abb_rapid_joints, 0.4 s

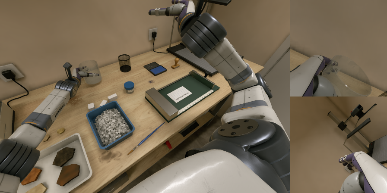R joints 36 68 -1 143 18 -92 139, 489 -379 422, 98 18 -4, 19 -98 7, 96, tips 15 -12 123, 21 106 124, 4 106 125, -13 107 122, -28 104 102. L joints 66 -2 -66 37 39 -11 96, 812 -119 82, 31 -89 -34, -94 -33 1, 96, tips 15 16 122, 21 -107 124, 3 -97 126, -13 -97 122, -28 -93 107. Torso joints 705. Camera 116 -45 516, 56 -39 -73, -57 -82 0
T_ROB_R: MoveAbsJ [36.0,67.7,-0.5,143.1,17.8,-92.4,139.2], vmax, fine, tool0;
T_ROB_R: g_MoveTo 96.0;
T_ROB_R: Set_thumb [14.9,-12.0,123.1];
T_ROB_R: Set_index [21.1,105.6,124.2];
T_ROB_R: Set_middle [3.9,106.3,125.3];
T_ROB_R: Set_ring [-12.6,106.7,121.6];
T_ROB_R: Set_little [-28.1,104.4,102.2];
T_ROB_L: MoveAbsJ [66.1,-2.0,-66.3,37.0,39.1,-10.9,96.3], vmax, fine, tool0;
T_ROB_L: g_MoveTo 96.0;
T_ROB_L: Set_thumb [14.5,15.5,121.7];
T_ROB_L: Set_index [20.6,-106.7,123.8];
T_ROB_L: Set_middle [3.3,-96.9,126.1];
T_ROB_L: Set_ring [-13.0,-97.1,121.6];
T_ROB_L: Set_little [-28.2,-93.5,107.4];
Set_torso [704.9];

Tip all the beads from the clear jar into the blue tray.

T_ROB_R: MoveAbsJ [36.2,67.7,-0.6,142.9,17.9,-92.4,139.1], vmax, fine, tool0;
T_ROB_L: MoveAbsJ [67.9,-3.8,-75.1,30.7,43.3,-5.3,99.7], vmax, fine, tool0;
T_ROB_L: g_MoveTo 87.6;
T_ROB_L: Set_thumb [15.5,-27.5,127.3];
T_ROB_L: Set_index [20.0,-83.0,129.1];
T_ROB_L: Set_middle [3.9,-81.2,124.8];
T_ROB_L: Set_ring [-12.5,-92.3,122.0];
T_ROB_L: Set_little [-28.1,-93.2,107.5];
Set_torso [704.1];
